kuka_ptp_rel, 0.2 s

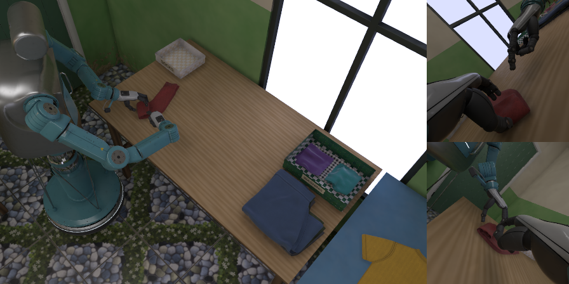R joints 50 30 -53 64 115 -70 -90, 482 -103 59, -5 44 -90, -10 89 44, 0, tips 33 78 94, 29 110 122, 6 40 64. L joints 31 23 -72 113 -26 -77 73, 438 34 51, 37 -3 -93, -92 9 -37, 54, tips 15 -12 124, 21 -81 125, 4 -81 125. Torso joints 322. Base. Camera 304 -1265 1538, 22 53 -82, 94 -35 3

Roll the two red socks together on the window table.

R: PTP_REL {A1 0.02, A2 0.06, A3 0.01, A4 0.11, A5 0.00, A6 0.01, A7 0.08}
L: PTP_REL {A1 -0.17, A2 0.35, A3 -1.22, A4 -1.48, A5 -1.75, A6 1.56, A7 2.35}
L: GRIP(52.1)
